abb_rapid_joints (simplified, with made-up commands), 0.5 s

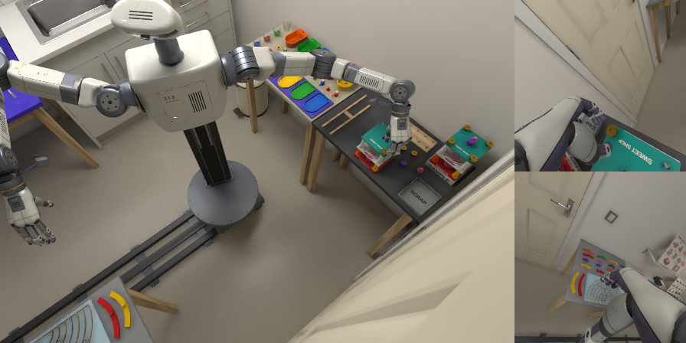R joints 41 123 -41 119 109 -46 8, 391 -487 404, 0 0 -100, 100 0 0, 96, tips 15 -12 123, 21 106 124, 4 106 125, -13 107 122, -28 104 102. L joints -19 65 39 69 90 -73 -53, 388 697 194, 0 0 -100, -97 25 0, 38, tips 15 -20 124, 24 -74 125, 6 -74 125, -10 -41 64, -22 -40 57. Torso joints 790. Base. Camera 891 60 1276, -46 9 -88, 30 95 -6
T_ROB_R: MoveAbsJ [41.2,122.8,-40.6,119.3,108.8,-46.3,8.2], v10, fine, tool0;
T_ROB_R: g_MoveTo 96.0;
T_ROB_R: Set_thumb [14.9,-12.0,123.1];
T_ROB_R: Set_index [21.1,105.6,124.2];
T_ROB_R: Set_middle [3.9,106.3,125.3];
T_ROB_R: Set_ring [-12.6,106.7,121.6];
T_ROB_R: Set_little [-28.1,104.4,102.2];
T_ROB_L: MoveAbsJ [-19.3,65.0,39.1,68.8,90.4,-73.2,-52.8], v10, fine, tool0;
T_ROB_L: g_MoveTo 38.3;
T_ROB_L: Set_thumb [15.3,-20.4,124.3];
T_ROB_L: Set_index [24.0,-73.8,125.4];
T_ROB_L: Set_middle [6.4,-73.6,125.3];
T_ROB_L: Set_ring [-10.3,-41.0,64.2];
T_ROB_L: Set_little [-21.8,-39.8,57.5];
Set_torso [789.8];
Set_base [0.0,0.0,0.0];

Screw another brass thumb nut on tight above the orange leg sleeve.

T_ROB_R: MoveAbsJ [41.3,122.8,-40.7,119.3,108.8,-46.2,8.1], v10, fine, tool0;
T_ROB_L: MoveAbsJ [-26.4,61.8,50.5,68.6,81.4,-68.8,-38.9], v150, fine, tool0;
T_ROB_L: g_MoveTo 38.8;
T_ROB_L: Set_thumb [15.4,-19.8,124.3];
T_ROB_L: Set_index [24.0,-73.8,125.3];
T_ROB_L: Set_middle [6.4,-74.0,125.2];
T_ROB_L: Set_ring [-10.3,-40.5,66.1];
T_ROB_L: Set_little [-21.3,-38.7,59.8];
